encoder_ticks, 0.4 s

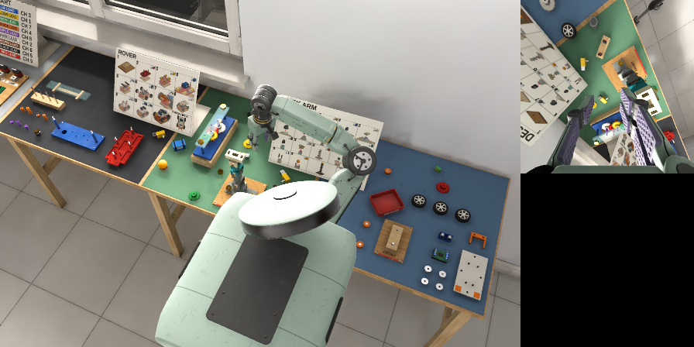R joints 23 114 -60 104 -62 104 -145, 558 263 320, 7 12 -99, -85 53 1, 43. Torso joints 590. Base. Camera -419 -221 1669, 51 26 -82, 41 -91 -3
2313,3346,1369,3235,1348,3226,394,43,590,0,0,2048

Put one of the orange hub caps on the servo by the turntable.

2410,3384,1339,3209,1357,3228,580,43,589,0,0,2048
